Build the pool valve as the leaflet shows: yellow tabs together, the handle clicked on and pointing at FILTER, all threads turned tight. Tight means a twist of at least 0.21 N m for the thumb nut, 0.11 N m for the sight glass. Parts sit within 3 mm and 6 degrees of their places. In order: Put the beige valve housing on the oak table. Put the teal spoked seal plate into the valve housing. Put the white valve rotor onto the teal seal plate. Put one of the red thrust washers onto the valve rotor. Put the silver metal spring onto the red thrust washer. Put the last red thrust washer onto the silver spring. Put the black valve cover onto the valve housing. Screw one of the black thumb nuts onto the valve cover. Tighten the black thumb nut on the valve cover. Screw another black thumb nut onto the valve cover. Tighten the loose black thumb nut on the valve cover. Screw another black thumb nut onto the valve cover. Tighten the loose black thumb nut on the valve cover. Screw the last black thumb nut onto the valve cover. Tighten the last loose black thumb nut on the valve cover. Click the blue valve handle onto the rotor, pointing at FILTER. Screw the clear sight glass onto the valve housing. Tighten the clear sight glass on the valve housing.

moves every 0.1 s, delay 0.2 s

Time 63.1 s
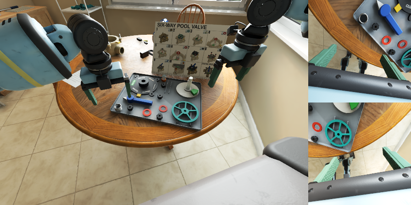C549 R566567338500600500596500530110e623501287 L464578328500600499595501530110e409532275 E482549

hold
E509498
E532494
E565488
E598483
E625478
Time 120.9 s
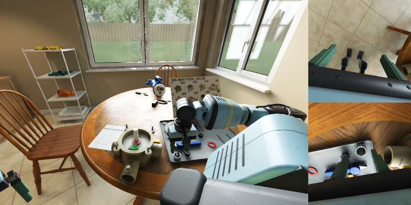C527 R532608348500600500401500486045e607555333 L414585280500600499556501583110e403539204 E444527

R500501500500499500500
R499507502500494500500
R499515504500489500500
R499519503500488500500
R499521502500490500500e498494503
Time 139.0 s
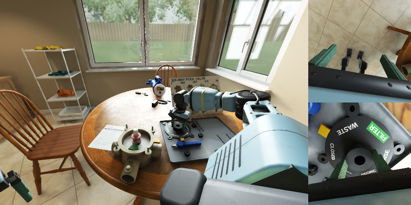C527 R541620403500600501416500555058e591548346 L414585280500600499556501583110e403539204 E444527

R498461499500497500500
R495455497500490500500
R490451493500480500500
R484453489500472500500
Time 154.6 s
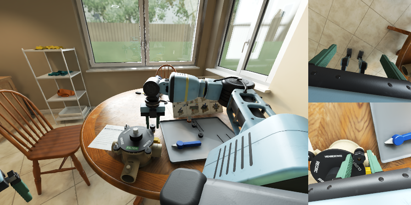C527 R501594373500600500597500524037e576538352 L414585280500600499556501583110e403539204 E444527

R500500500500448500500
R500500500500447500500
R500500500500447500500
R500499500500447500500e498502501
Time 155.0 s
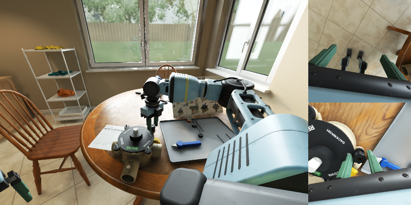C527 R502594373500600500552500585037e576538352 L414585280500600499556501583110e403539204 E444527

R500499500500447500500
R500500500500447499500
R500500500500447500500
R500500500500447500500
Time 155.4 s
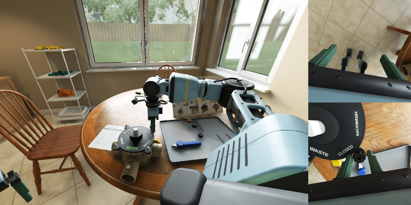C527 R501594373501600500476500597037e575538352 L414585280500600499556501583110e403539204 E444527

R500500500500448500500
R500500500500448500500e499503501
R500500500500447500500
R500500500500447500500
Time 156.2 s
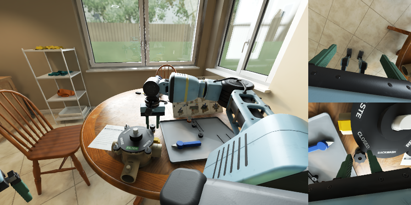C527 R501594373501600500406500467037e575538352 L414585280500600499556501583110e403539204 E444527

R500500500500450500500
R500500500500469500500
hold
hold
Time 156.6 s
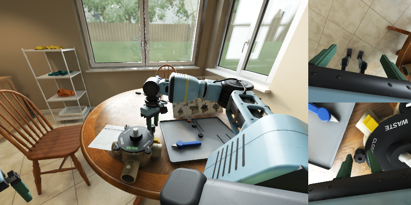C527 R501594373501600500439500421037e575538352 L414585280500600499556501583110e403539204 E444527

hold
R500500500500500500463
hold
hold
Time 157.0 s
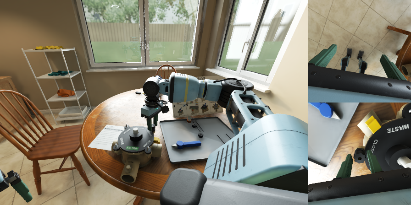C527 R501594373501600500439500421029e575538352 L414585280500600499556501583110e403539204 E444527

hold
R501500500500512500500
R501500500500533500500
R501500500500548500500
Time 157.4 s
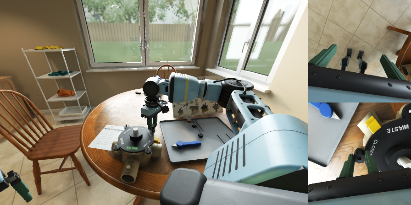C527 R501594372501600500429500430027e576538352 L414585280500600499556501583110e403539204 E444527

R501500500500553500500
R501500500500553500500
R501500500500553500500e501501500
R501500500500553500500
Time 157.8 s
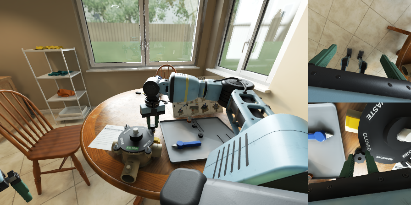C527 R501594372500600500401500490027e576538352 L414585280500600499556501583110e403539204 E444527

R501500500500553500500
R501500500501553500500
R501500500501553500500e501501500
R501500500500553500500
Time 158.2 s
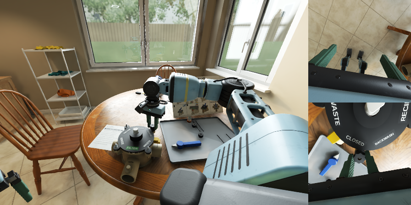C527 R501594372501600500429500571027e576537352 L414585280500600499556501583110e403539204 E444527

R501500501500553500500
R501500501500554500500
R501500500500553500500e499503501
R501500500501553500500
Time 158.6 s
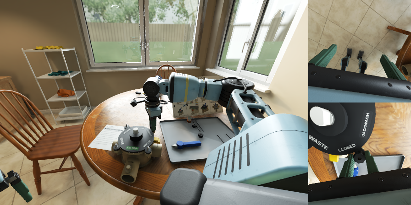C527 R501594373500600500491500600027e576537352 L414585280500600499556501583110e403539205 E444527

R501500500501553500500
R501500501500554500500
R501500501501553500500
R501500501501553500500
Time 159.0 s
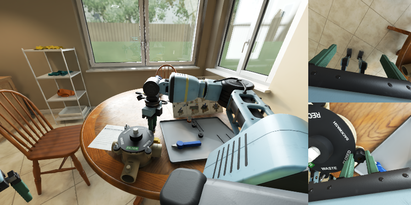C527 R501594373500600500572500569027e576538352 L414585280500600499556501583110e403539205 E444527

R501500500500553500500
R501500501500553500500e501501500
R501500501500553500500
R501500501500554500500
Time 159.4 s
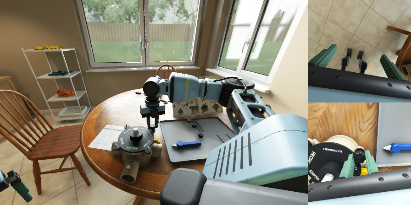C527 R501594373500600500600500498027e576537352 L414585280500600499556501583110e403539204 E444527

R501500501500554500500
R501500501500553500500e501501500
R501500501500553500500
R501500501500553500500
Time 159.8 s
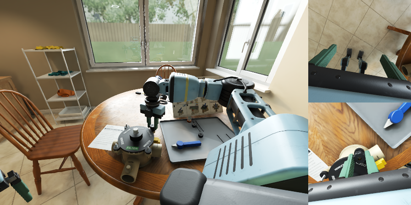C527 R501594373500600500575500434027e576537352 L414585280500600499556501583110e403539205 E444527

R501500501500553500500
R501500501500541500500e501502500
R501500501500521500500
hold
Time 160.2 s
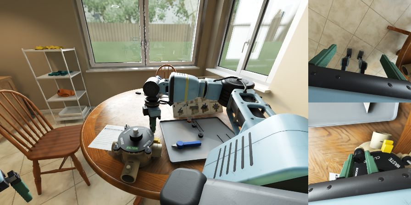C527 R501594373500600500513500401027e576537352 L414585280500600499556501583110e403539204 E444527

hold
hold
R501500500500500500510
hold
hold
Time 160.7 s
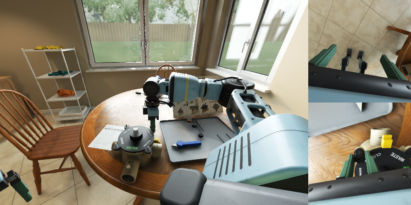C527 R501594373500600500508500400027e576537352 L414585280500600499556501583110e403539204 E444527

hold
R499500500500487500500
R499500500500467500500
R500500500500453500500
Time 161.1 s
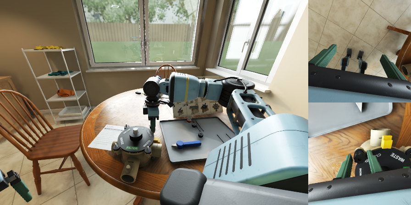C527 R502594372500600500515500401037e576537352 L414585280500600499556501583110e403539204 E444527

R500500500500448500500
R500500500500447500500
R500500500500447500500e499503501
R500500500500447500500
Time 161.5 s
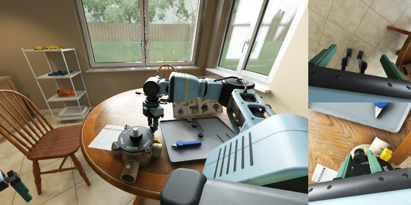C527 R501594372501600500571499429037e576537352 L414585280500600499556501583110e403539204 E444527

R500500501500447500500
R500500500500448500500
R500500500500448500500
R500500500500448500500
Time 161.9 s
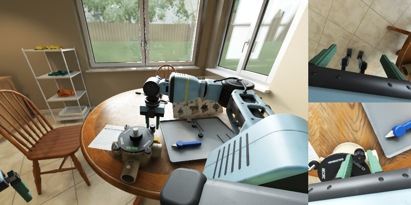C527 R501594373500600500600500501037e576538352 L414585280500600499556501583110e403539204 E444527

R500500500500447499500e499503501
R500500500500447499500
R500500500500448500500
R500499500500448500500
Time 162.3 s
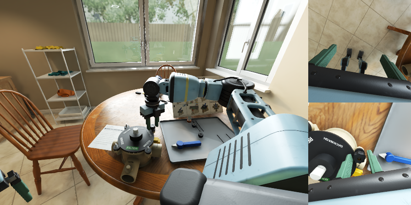C527 R501594373501600500570499571037e575538352 L414585280500600499556501583110e403539204 E444527

R500500500500447500500
R500501500500447500500
R500500500500447500500
R500499500500448500500e499503501
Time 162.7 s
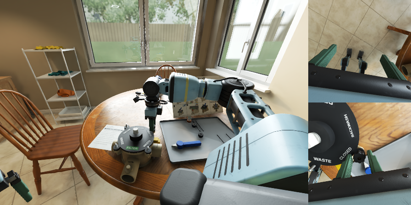C527 R501594373501600500490500599037e576538352 L414585280500600499556501583110e403539204 E444527

R500500500500448500500
R501501500500447499500
R500500500500447500500
R500500500500447500500
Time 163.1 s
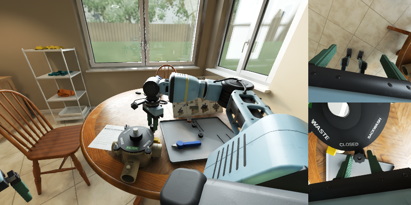C527 R501594373500600500429500571037e576538352 L414585280500600499556501583110e403539204 E444527

R500500500500448500500
R500500500500448500500
R500500500500447500500e499503501
R500500500500447500500
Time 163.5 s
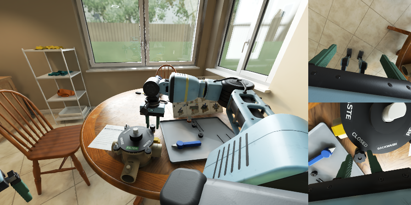C527 R502594373501600500400501490037e575538352 L414585280500600499556501583110e403539204 E444527

R500500500500448500500
R500499500500460500500
R500500500500480500500
hold
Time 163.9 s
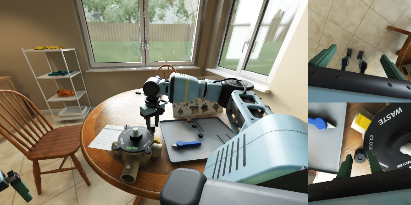C527 R501594373501600500432500427037e576538352 L414585280500600499556501583110e403539204 E444527

hold
R500500500500500500463
hold
hold
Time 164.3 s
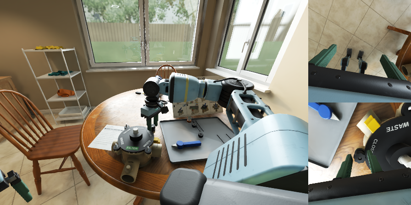C527 R501594373500600500436500424029e576538352 L414585280500600499556501583110e403539204 E444527

hold
R501500500500504500500
R501500500500522500500
R501500500500541500500
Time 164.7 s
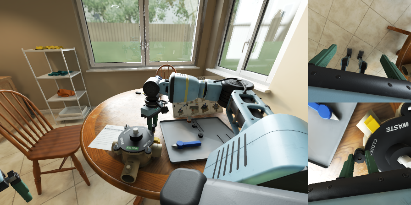C527 R501594373500600500435500424028e576538352 L414585280500600499556501583110e403539204 E444527

R501500500500551500500
R500500500500553500500e501501500
R501500500500553500500
R501500500500553500500
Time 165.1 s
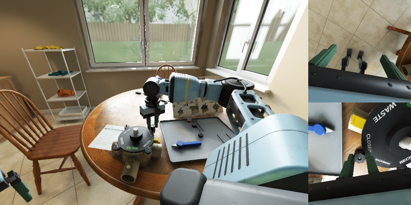C527 R501594372500600500404500474028e576538352 L414585280500600499556501583110e403539204 E444527

R501500500500553500500
R501500500500553500500e501501500
R501500500500553500500
R501500500500552500500
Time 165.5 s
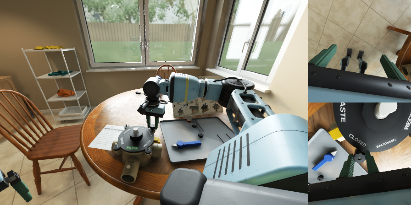C527 R501594372501600500413501550028e576538352 L414585280500600499556501583110e403539204 E444527

R501500500500552500500
R501500501500553500500e501501500
R501500500500553500500
R501500500500553500500
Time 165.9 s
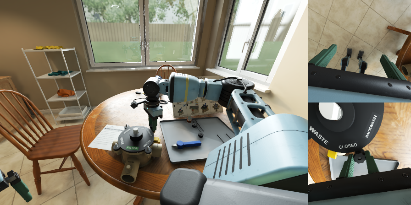C527 R501594372501600500474500596028e576538352 L414585280500600499556501583110e403539204 E444527

R501500500500552500500
R501500500501552500500e501501500
R501500501501553500500
R501500501500553500500
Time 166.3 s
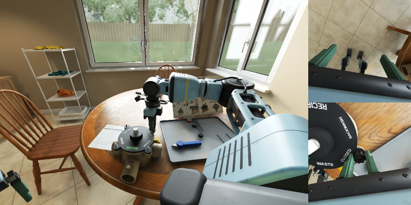C527 R501594372501600500549500587028e576537352 L414585280500600499556501583110e403539204 E444527

R501500501500553500500
R501500500500552500500e501501500
R501500500500552500500
R501500500500553500500
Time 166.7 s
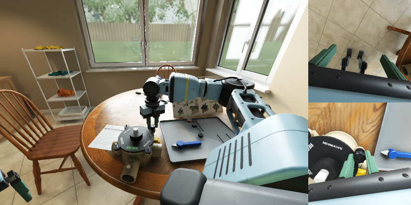C527 R501594373501600500596500526028e576537352 L414585280500600499556501583110e403539204 E444527

R501500501500553500500
R501500501500553500500e501501500
R501500501500553500500
R501500501500553500500
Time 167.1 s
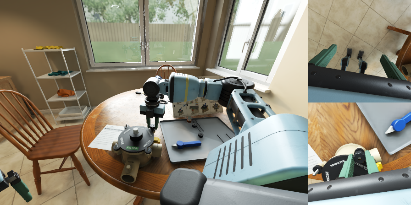C527 R501594373501600500587499451028e576537352 L414585280500600499556501583110e403539204 E444527

R501500500501553500500
R501500500501549500500e501501500
R501500501500531500500
hold
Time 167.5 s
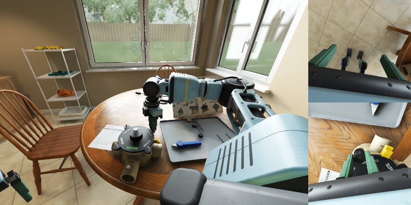C527 R501594372500600500519500402028e576537352 L414585280500600499556501583110e403539204 E444527

hold
hold
R501500500500500500510
R501500500500500500509
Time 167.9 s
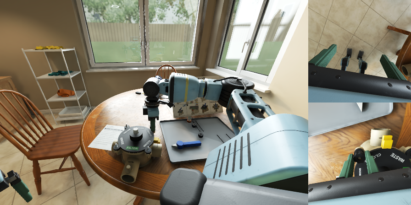C527 R501594373500600500509500400028e576537352 L414585280500600499556501583110e403539204 E444527

R500500500
hold
hold
hold
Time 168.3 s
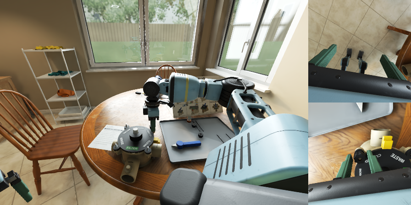C527 R501594373500600500509500400037e576537352 L414585280500600499556501583110e403539204 E444527

R500500500500488500500
R500500500500467500500
R500500500500453500500
R500500500500448500500e501502500
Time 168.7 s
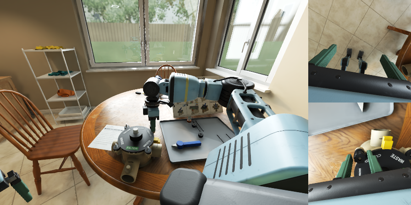C527 R501594373501600500522500403037e576537352 L414585280500600499556501583110e403539204 E444527

R500500500500447500500
R500500500500447500500
R500500500500448500500
R500500500500447500500
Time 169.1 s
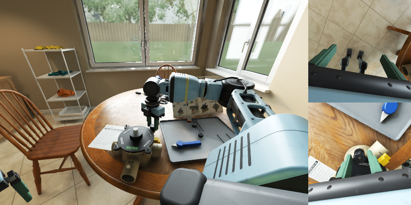C527 R502594373500600500589500454037e576537352 L414585280500600499556501583110e403539204 E444527

R500500500500447500500e499503501
R500500500500448500500
R500500500500448499500
R500500500500448500500
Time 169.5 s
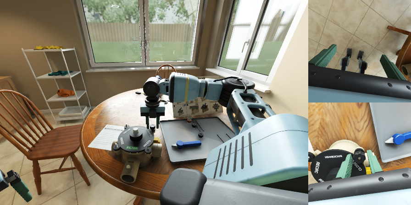C527 R501594373500600500598500521037e576538352 L414585280500600499556501583110e403539204 E444527

R500500500500447500500
R500500500500447500500
R500500500500447500500
R500500500500448500500e499503501
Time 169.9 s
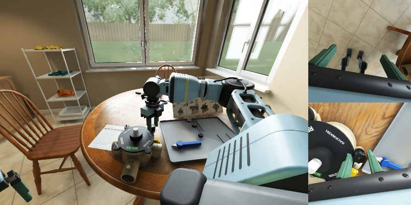C527 R502594373501600500554500584037e576537352 L414585280500600499556501583110e403539204 E444527

R500500500500448500500
R500500500500447499500
R500500500500447500500
R500500500500447500500
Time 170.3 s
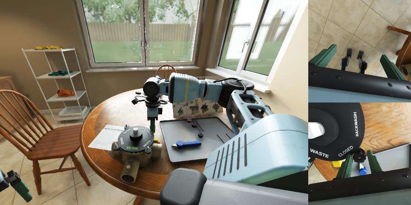C527 R501595373501600500470500595037e575538352 L414585280500600499556501583110e403539204 E444527

R500500500500448500500
R500500500500448500500e499503501
R500500500500447500500
R501500500500447500500
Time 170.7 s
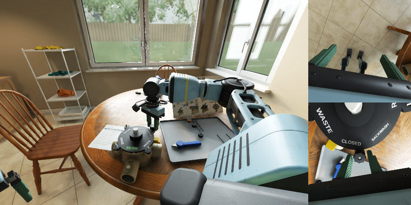C527 R501594373501600500416501554037e575538352 L414585280500600499556501583110e403539204 E444527

R500500500500460500500
R500500500500481500500
R500500500500495500500
R500500500
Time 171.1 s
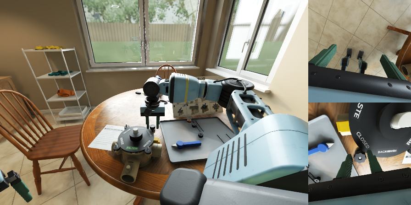C527 R501595373501600500400501491037e575538352 L414585280500600499556501583110e403539204 E444527

hold
R500500500500500500463
hold
hold
hold
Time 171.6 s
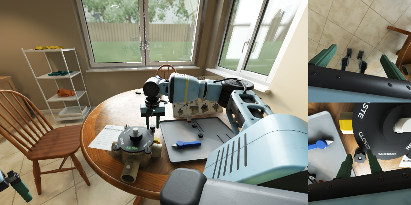C527 R501595372501600500400501490028e576538352 L414585280500600499556501583110e403539204 E444527

hold
hold
R500500500500512500500
R500500500500532500500
R500500500500545500500
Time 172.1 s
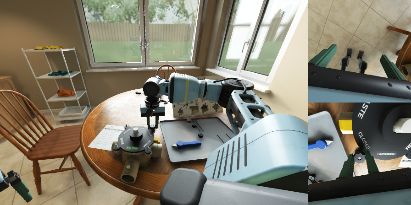C527 R501595373501600500400501504028e576538352 L414585280500600499556501583110e403539204 E444527

R501500500500550500500e501502500
R501500500500551500500
R500500500500551500500
R500500500500551500500
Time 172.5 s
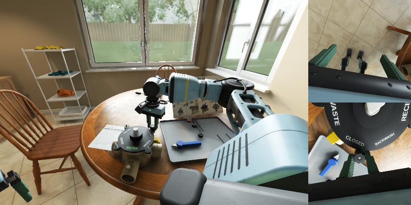C527 R502594372501600500423501563028e576538352 L414585280500600499556501583110e403539204 E444527

R500500500500551500500
R500500501500550500500e499502501
R500500501500551500500
R500500501501551500500
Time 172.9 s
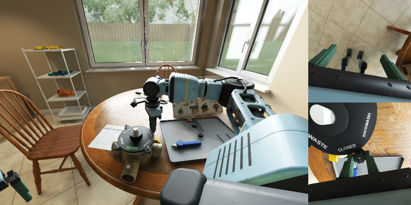C527 R501594372501600500487500599028e575538352 L414585280500600499556501583110e403539204 E444527

R500500501500551500500
R500500501500550500500
R500500501501550500500
R500500501500551500500e501501500
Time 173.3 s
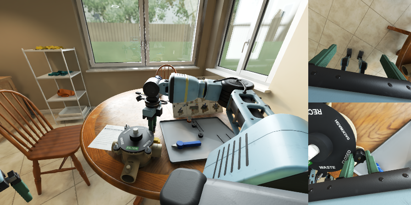C527 R501595373501600500566500575028e575538352 L414585280500600499556501583110e403539205 E444527

R500500501500551500500
R500500501501551500500
R500500501501551500500
R500500501500551500500
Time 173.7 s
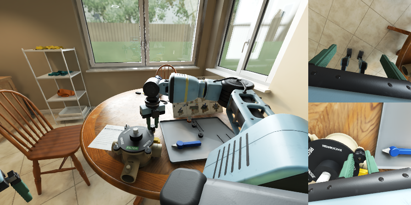C527 R501595373500600500598500519028e575538352 L414585280500600499556501583110e403539205 E444527

R500500501500551500500e499503501
R500500501501541500500
R500500500500521500500
R500499499500506500500
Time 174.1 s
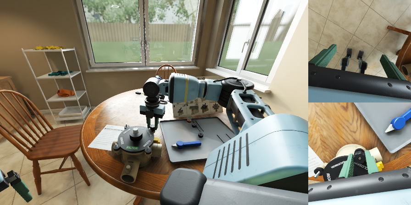C527 R501595373501600500586500449028e575538352 L414585280500600499556501583110e403539204 E444527

hold
hold
R500499500500501500519
hold
hold
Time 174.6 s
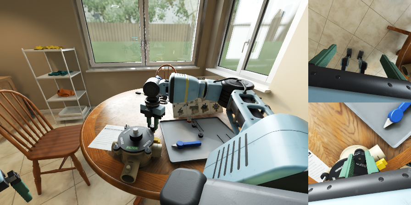C527 R501595373501600500585499448027e576538352 L414585280500600499556501583110e403539204 E444527

hold
R501494500
R501481500500499500500
R512477502500495500500
